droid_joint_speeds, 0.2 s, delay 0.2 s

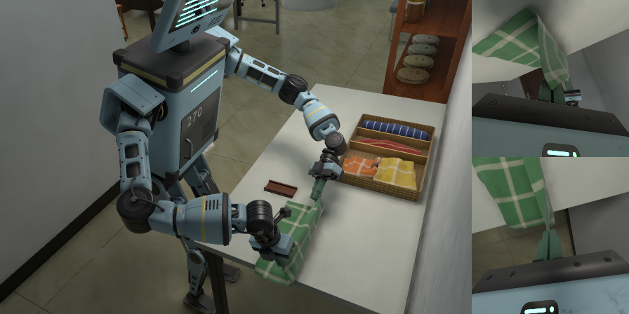R joints 74 54 -67 85 79 -71 -62, 546 -343 920, 21 20 -96, 98 -3 20, 2. L joints 77 19 -85 60 132 -50 60, 538 -24 901, -7 -85 -52, 78 -37 51, 2. Torso joints 496. Base. Camera 811 -992 1825, -41 69 -60, 88 47 -7

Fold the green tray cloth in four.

[-0.13, 0.17, -0.01, 0.35, -0.14, 0.14, 0.22, 1.00, 0.00, 0.04, 0.00, 0.11, -0.17, -0.16, -0.44, 1.00, 0.000, 0.000, 0.000, 0.00]
